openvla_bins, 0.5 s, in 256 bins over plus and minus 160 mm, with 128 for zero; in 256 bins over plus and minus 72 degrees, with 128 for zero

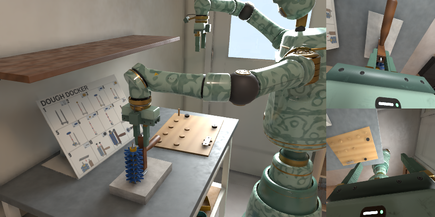R 190 -311 1337, 1 93 36, 36 -34 87, 110. L -68 107 846, 1 94 35, 91 14 -40, 20. Base. Camera 552, -1 -93 -36

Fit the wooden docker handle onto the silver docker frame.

128 128 128 128 128 128 255 128 133 130 128 128 128 73 128 128 128
